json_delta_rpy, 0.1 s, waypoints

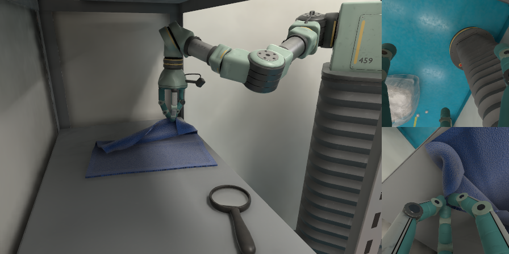R 386 -570 1017, 3 -3 -100, 92 -39 4, 1, tips 0 -6 148, 10 7 148, -6 3 149. L 418 142 1151, 0 0 -100, 0 -100 0, 142, tips 0 82 147, 71 -41 147, -71 -41 147. Camera 1093 -154 1275, -84 -42 -34, -44 90 0

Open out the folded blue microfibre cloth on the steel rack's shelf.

{"right": {"position": {"x": -45.7, "y": -34.2, "z": -25.6}, "rotation": {"roll": 1.3, "pitch": 1.9, "yaw": 0.1}, "thumb": {"thumb_x": 0.0, "thumb_y": 12.2, "thumb_z": -6.6}, "index": {"index_x": -15.8, "index_y": -9.8, "index_z": -9.1}, "middle": {"middle_x": 16.0, "middle_y": -8.9, "middle_z": -10.1}}, "left": {"position": {"x": 0.1, "y": 0.0, "z": -0.1}}}
